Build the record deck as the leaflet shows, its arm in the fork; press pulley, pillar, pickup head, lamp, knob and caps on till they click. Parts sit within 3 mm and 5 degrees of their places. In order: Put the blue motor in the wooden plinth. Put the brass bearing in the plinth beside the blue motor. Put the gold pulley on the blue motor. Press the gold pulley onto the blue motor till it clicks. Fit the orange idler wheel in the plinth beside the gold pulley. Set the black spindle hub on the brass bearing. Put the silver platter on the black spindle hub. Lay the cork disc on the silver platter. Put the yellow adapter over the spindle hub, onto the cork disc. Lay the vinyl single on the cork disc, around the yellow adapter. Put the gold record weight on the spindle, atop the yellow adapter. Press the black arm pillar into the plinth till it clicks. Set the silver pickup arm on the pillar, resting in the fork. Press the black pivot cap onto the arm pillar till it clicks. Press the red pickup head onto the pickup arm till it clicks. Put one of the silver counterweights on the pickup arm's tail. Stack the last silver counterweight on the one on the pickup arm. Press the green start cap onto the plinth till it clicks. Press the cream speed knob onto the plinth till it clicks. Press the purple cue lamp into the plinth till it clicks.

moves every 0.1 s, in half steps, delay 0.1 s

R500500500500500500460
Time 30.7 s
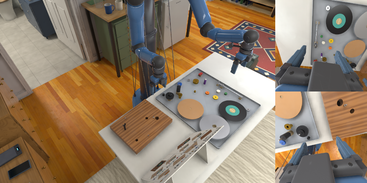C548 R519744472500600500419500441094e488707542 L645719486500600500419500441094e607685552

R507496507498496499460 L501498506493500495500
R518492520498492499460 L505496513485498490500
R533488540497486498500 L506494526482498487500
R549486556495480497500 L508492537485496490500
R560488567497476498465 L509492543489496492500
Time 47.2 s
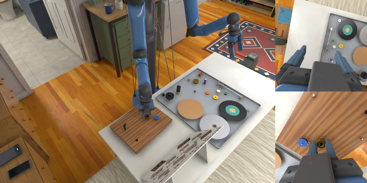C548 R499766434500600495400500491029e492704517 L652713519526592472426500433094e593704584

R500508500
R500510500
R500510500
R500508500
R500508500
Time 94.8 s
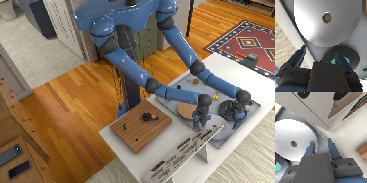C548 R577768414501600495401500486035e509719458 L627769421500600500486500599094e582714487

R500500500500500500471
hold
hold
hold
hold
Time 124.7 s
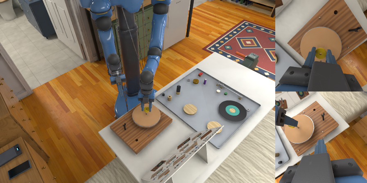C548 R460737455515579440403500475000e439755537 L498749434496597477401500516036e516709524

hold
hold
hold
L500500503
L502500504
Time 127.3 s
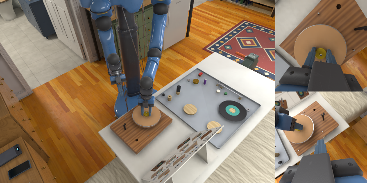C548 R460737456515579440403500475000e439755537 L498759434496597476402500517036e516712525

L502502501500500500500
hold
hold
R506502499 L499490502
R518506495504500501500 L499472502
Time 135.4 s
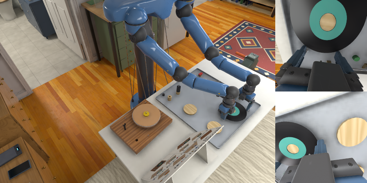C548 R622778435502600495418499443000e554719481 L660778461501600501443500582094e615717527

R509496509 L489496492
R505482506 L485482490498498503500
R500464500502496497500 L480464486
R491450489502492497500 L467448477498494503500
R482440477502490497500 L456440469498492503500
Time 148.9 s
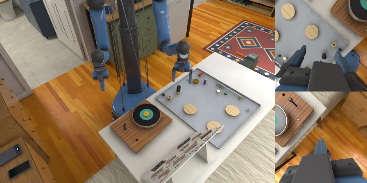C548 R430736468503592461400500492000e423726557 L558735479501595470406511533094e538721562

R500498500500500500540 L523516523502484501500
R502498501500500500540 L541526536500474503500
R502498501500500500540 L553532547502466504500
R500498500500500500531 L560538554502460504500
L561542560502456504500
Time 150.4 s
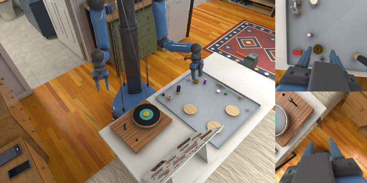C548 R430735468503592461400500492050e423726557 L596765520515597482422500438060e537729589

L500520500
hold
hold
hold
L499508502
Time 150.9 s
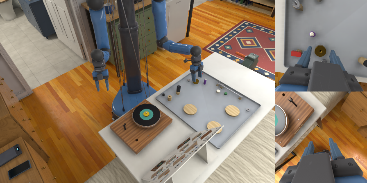C548 R430736468503592461400500492050e423726557 L597770521515597481423500436060e536729590

L499520502
L500528500500498500500
L500528500
L500524500
L500518500
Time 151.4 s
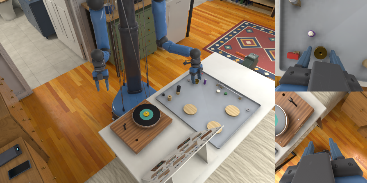C548 R430736468503592461400500492050e423726557 L597776521515597482424500435060e535729591

hold
hold
hold
L500500500500500500460
L500500500500500500460
L500498500500500500460
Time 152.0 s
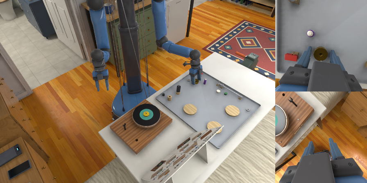C548 R430735468503592461400500492050e423726557 L597778521515597482424500435060e535729591

L500498500500500500460
L500500500500500500460
L500500500501500498490
L500490500501500498490
L498474496500502500490
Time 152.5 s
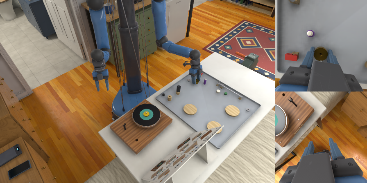C548 R430735468503592461400500492050e423726557 L597778521516597482424500435044e535729591

L488458482500506500500
L470450459500510500500
L454450441500514500500
L444454426500518500500
L440458421500520500500
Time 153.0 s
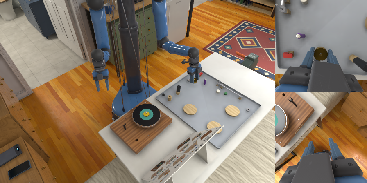C548 R430735468503592461400500492050e423726557 L589767511514597481418501442044e536728587

L439462420499520502500
L436464424499520502500
L434466424499522502500
L431470424500522500500
L428474425500520500500
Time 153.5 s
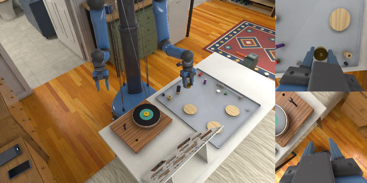C548 R430735468503592461400500492050e423726557 L572757489510597479409500460044e538725574

L427476427499520502500
L426476428499520502500
L423476431498520499500
L421476432498520499500
L420476434499518502500
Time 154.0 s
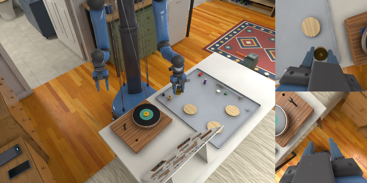C548 R430736468503592461400500492050e423726557 L551751469506597477403501478044e535720559

L418478435499518502500
L416480439500520500500
L413482439500520500500
L412484441499518502500
L411488442499518502500
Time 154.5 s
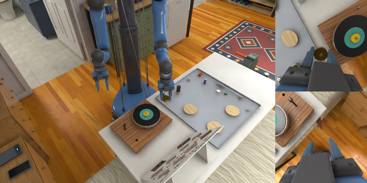C548 R430736468503592461400500492050e423726557 L528747452502597477400501495044e528711544

L410490447500520500500
L409494448498520499500
L412498451497518500500
L422506455499516502500
L443516467500512500500
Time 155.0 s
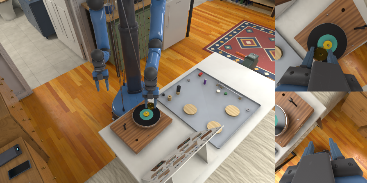C548 R430736468503592461400500492050e423726557 L503746437497597476401500513044e518698531

L472526485500506500500
L493524495
R502498501 L502512501
hold
L502498501
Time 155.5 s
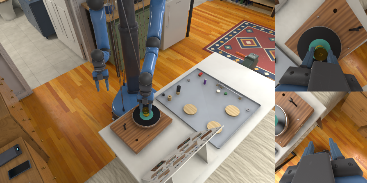C548 R430735468503592461400500492050e423726557 L497751434496597477401500517044e514691526

hold
hold
L503500500
L503504500
L502506501
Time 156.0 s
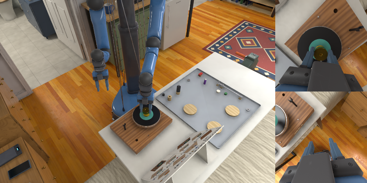C548 R430736468503592462400500492050e423726557 L498751434496597477401500517044e514691526

L502506501
L500508500
L500508500
L499508502
L499508502
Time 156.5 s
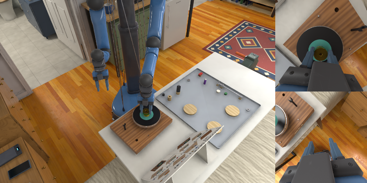C548 R430736468503592461400500492050e423726557 L498754434496597477401500517044e514690526

L500506500
L500506500
L502508501
L500506500
hold
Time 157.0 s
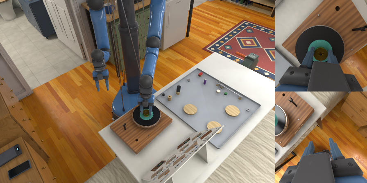C548 R430735468503592461400500492050e423726557 L498756434496597477401500517044e514690526

hold
hold
L500500500
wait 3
L500498500
hold
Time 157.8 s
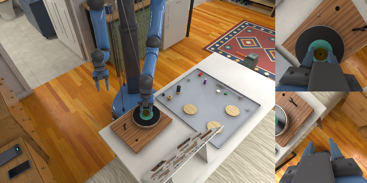C548 R430735468503592461400500492050e423726557 L498756434496597477401500517044e514690525

hold
hold
L500500500500500500510
hold
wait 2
L499496502
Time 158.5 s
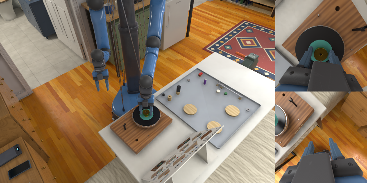C548 R430735468503592461400500492050e423726557 L498756433496597477401500517054e514689525

L500482503
L504468505
L519454518500496500500
L535452537500492500500
L556470556500488500500
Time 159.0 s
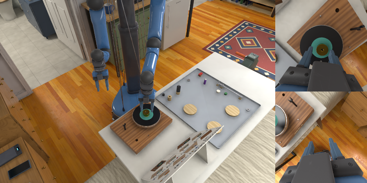C548 R430736468503592462400500492050e423726557 L501748436497597477401500515054e515693528

L570490571500486500500
L578500577500484500500
L576502576500484500500
L576502576501484498500
L576502576503484500500
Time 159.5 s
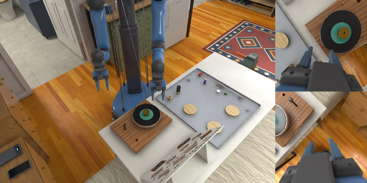C548 R430735468503592461400500492050e423726557 L520746455500597475400500502054e523711544

L576502576502484501500
L576504576500484500500
L576504576501484498500
L576502576501484498500
L576502576500484500500
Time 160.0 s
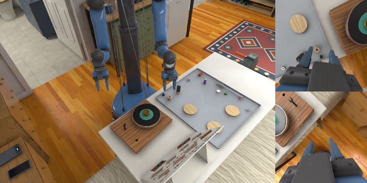C548 R430735468503592461400500492050e423726557 L540746476503597476401500487054e531721561

L575504575502484501500
L568510567503486500500
L554518555501488498500
L533530533
L514532512
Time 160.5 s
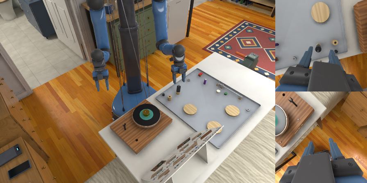C548 R430735468503592461400500492050e423726557 L558749493506597476403500474054e534726575

L500520503
L500506500
L500500500
hold
L500502500500500500490
L500512500
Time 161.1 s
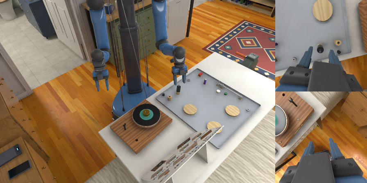C548 R430735468503592461400500492050e423726557 L558753494506597477403500474054e534727578

L500524500
L500534500
L500538500
L500540503
L500538503
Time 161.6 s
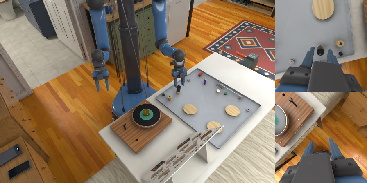C548 R430735468503592461400500492050e423726557 L558760494506597477403500474044e533727580

L500530500
L500520500
L500508500
L500502500
hold
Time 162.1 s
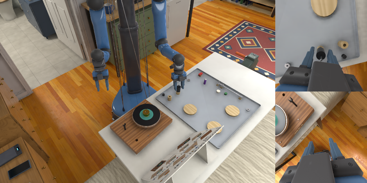C548 R430735468503592461400500492050e423726557 L558767494506597477403500474044e533728582

hold
L500500500500498500460
L500500500500498500460
L499500502500500500460
hold
L500498500500500500472
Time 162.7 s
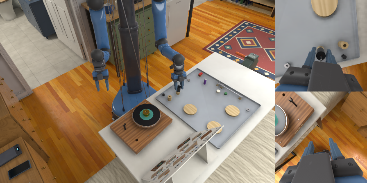C548 R430735468503592461400500492050e423726557 L558767494507597477404500474028e533728582

hold
L500494500
L500470500
L500442497
L499416487
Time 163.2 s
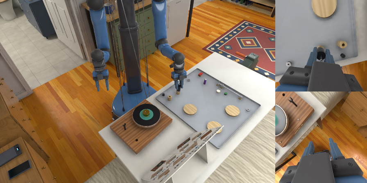C548 R430735468503592461400500492050e423726557 L558763494507597477404500474027e533728582

L500408468500502500500
L500426437500504500500
L499450414502506501500
L500466420500506500500
L501476442
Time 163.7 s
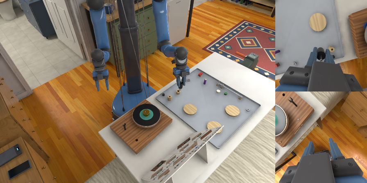C548 R430735468503592461400500492050e423726557 L558744479506597477403500477027e537722565

L500488473
L499494494
hold
hold
hold
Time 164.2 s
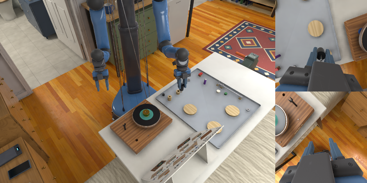C548 R430735468503592461400500492050e423726557 L558742474506597476403500478027e538719558

hold
L500500500
L500500500
L502500501
hold
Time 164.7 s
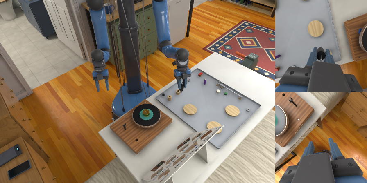C548 R430735468503592461400500492050e423726557 L559742473506597476403500478027e538719558

hold
hold
B502501496
B507503486
B513506472
L501502496502502501500 B519508458
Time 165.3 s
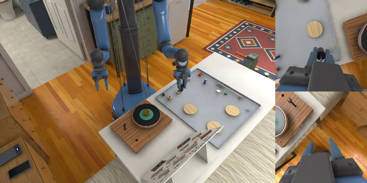C548 R428735468502592461400500494050e423726557 L557742471505597476402500479027e538719556

B525510447
B530512438
B532513432
B533513429
B533513429
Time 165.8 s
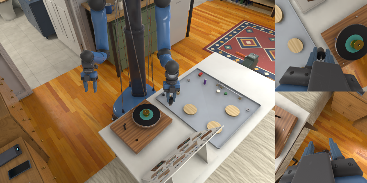C548 R407735467494592462401500515050e420726555 L534742442499597476400500501027e533719529

L498496503 B531513432
B528512439
B524510448
B519508459
B513506472
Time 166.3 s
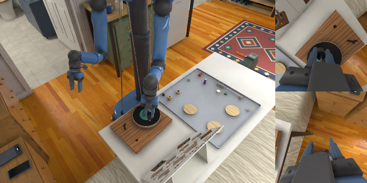C548 R383736471485592465408500538050e417726553 L500742417494597477403500525027e520719502

B506503486
hold
hold
hold
hold
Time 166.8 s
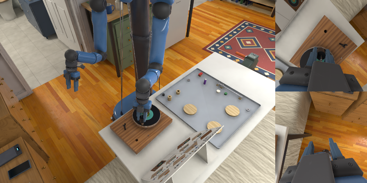C548 R378735473483592465410500543050e416726553 L492742413493597477405500530027e516719496

hold
hold
hold
hold
L493498483
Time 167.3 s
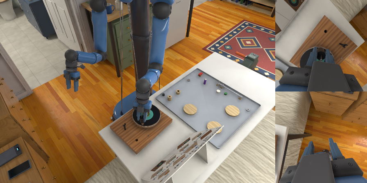C548 R378736473483592465410500543050e416726553 L492742413493597477405500530027e516719496

L482500460500502500500
L472504439500504500500
L467510428500504500500
L472532439
L483552459497502500500
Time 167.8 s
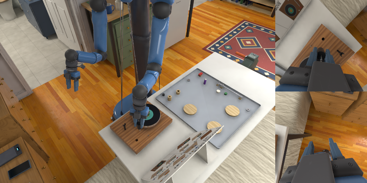C548 R378735473483592465410500543050e416726553 L486744401492597478405500532027e513712486

L494556481
L500544497
L500526503
hold
hold
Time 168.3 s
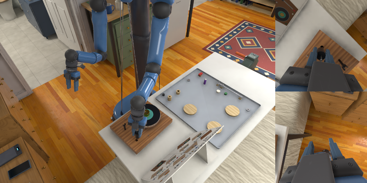C548 R378735473483592465410500543050e416726553 L484756395492597477406500533027e512710484

hold
hold
L502498501
L502496501
hold
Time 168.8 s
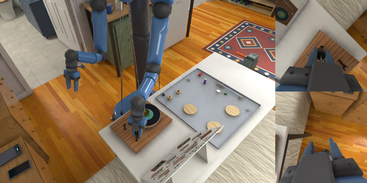C548 R378735473483592465410500543050e416726553 L484756395492597477406500533027e512711484

hold
hold
L497498500
L496498499
L493498500
L491498499
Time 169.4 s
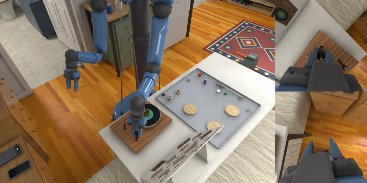C548 R378735473483592465410500543050e416726553 L483755395492597477406500533027e511710484

L491502499
L496506499
L500508500
L502508501
L502508501
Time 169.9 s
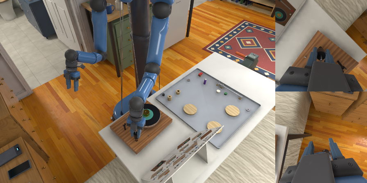C548 R378735473483592465410500543050e416726553 L482757395492597477406500533027e511710484

L499508502
L499508502
L499510502
L500514500
L500520500
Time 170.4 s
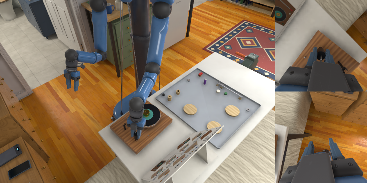C548 R378735473483592465410500543050e416726553 L482758395492597476406500533027e511710484

L500500500
L500500500
hold
hold
hold
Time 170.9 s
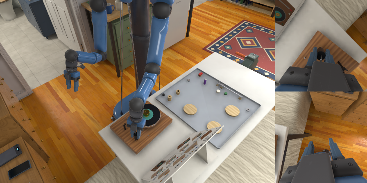C548 R378736473483592465410500543050e416726553 L482758394492597477406500533027e511710484

hold
L500500503
L499506502
L500512500
L502514501
